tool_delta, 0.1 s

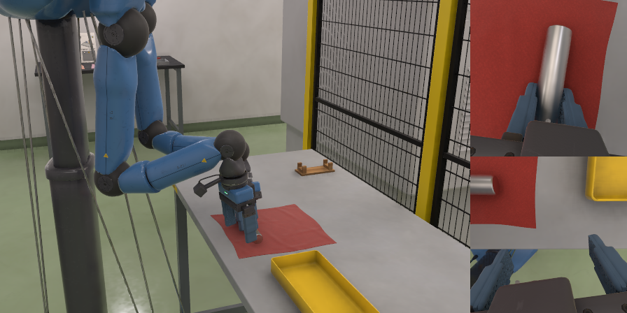R 9 584 1164, 11 99 6, 48 0 -88, 94. L 34 669 1348, 14 88 -46, -96 0 -29, 29. Base. Camera 687, 0 32 95, 100 1 0

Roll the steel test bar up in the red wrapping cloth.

R500500499500500500460 L500500500500500500518 B500500500
